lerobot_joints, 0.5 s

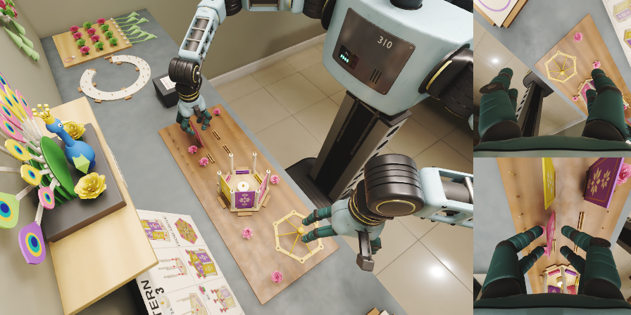R joints 87 48 -102 89 -92 76 42, 518 -247 113, 1 1 -100, -100 1 -1, 26, tips 18 -21 131, 19 21 131, -19 21 131, -19 -21 131. L joints 100 68 -93 111 -84 94 1, 442 293 250, 0 0 -100, 74 -67 0, 112, tips 19 66 131, 19 -66 131, -19 -66 131, -19 66 131. Torso joints 733. Base. Camera 709 322 789, -30 -47 -83, -85 53 0
{"right_j1.pos": 87.5, "right_j2.pos": 48.2, "right_j3.pos": -101.6, "right_j4.pos": 89.0, "right_j5.pos": -91.5, "right_j6.pos": 75.8, "right_j7.pos": 41.6, "right_grip.pos": 23, "right_thumb_x.pos": 18.4, "right_thumb_y.pos": -20.7, "right_thumb_z.pos": 131.1, "right_index_x.pos": 18.6, "right_index_y.pos": 21.1, "right_index_z.pos": 131.2, "right_middle_x.pos": -18.6, "right_middle_y.pos": 21.0, "right_middle_z.pos": 131.2, "right_ring_x.pos": -18.6, "right_ring_y.pos": -21.0, "right_ring_z.pos": 130.8, "left_j1.pos": 100.5, "left_j2.pos": 68.0, "left_j3.pos": -93.2, "left_j4.pos": 111.0, "left_j5.pos": -84.1, "left_j6.pos": 94.3, "left_j7.pos": 0.8, "left_grip.pos": 100, "left_thumb_x.pos": 18.6, "left_thumb_y.pos": 66.1, "left_thumb_z.pos": 131.0, "left_index_x.pos": 18.6, "left_index_y.pos": -66.1, "left_index_z.pos": 131.1, "left_middle_x.pos": -18.6, "left_middle_y.pos": -66.1, "left_middle_z.pos": 131.1, "left_ring_x.pos": -18.6, "left_ring_y.pos": 66.1, "left_ring_z.pos": 131.0, "t1.pos": 733.4, "forward.pos": 0.0, "left.pos": 0.0, "turn_left.pos": 0.0}

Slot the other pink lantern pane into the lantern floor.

{"right_j1.pos": 87.3, "right_j2.pos": 48.1, "right_j3.pos": -101.6, "right_j4.pos": 88.7, "right_j5.pos": -91.5, "right_j6.pos": 75.6, "right_j7.pos": 41.4, "right_grip.pos": 10, "right_thumb_x.pos": 18.4, "right_thumb_y.pos": -12.2, "right_thumb_z.pos": 131.1, "right_index_x.pos": 18.6, "right_index_y.pos": 13.1, "right_index_z.pos": 131.2, "right_middle_x.pos": -18.6, "right_middle_y.pos": 12.9, "right_middle_z.pos": 131.2, "right_ring_x.pos": -18.6, "right_ring_y.pos": -14.5, "right_ring_z.pos": 130.8, "left_j1.pos": 100.5, "left_j2.pos": 68.0, "left_j3.pos": -93.2, "left_j4.pos": 111.0, "left_j5.pos": -84.1, "left_j6.pos": 94.3, "left_j7.pos": 0.8, "left_grip.pos": 100, "left_thumb_x.pos": 18.6, "left_thumb_y.pos": 66.1, "left_thumb_z.pos": 131.0, "left_index_x.pos": 18.6, "left_index_y.pos": -66.1, "left_index_z.pos": 131.1, "left_middle_x.pos": -18.6, "left_middle_y.pos": -66.1, "left_middle_z.pos": 131.1, "left_ring_x.pos": -18.6, "left_ring_y.pos": 66.1, "left_ring_z.pos": 131.0, "t1.pos": 733.4, "forward.pos": 0.0, "left.pos": 0.0, "turn_left.pos": 0.0}
